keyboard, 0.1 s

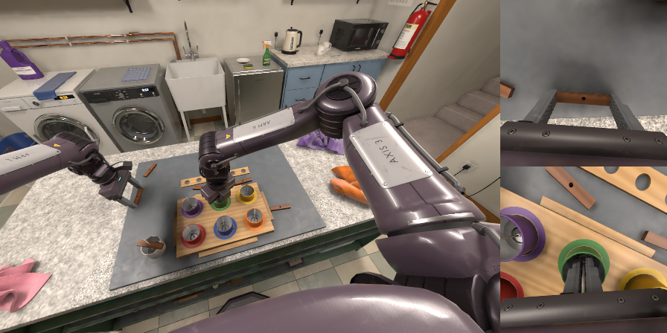R -112 555 339, -8 99 8, 70 0 71, 6. L -450 572 367, 25 97 4, 16 0 -99, 79. Base. Camera 599, 0 74 68, 100 0 0

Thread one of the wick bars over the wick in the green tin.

R> r12 z2 L> d4 r12 q1 x9
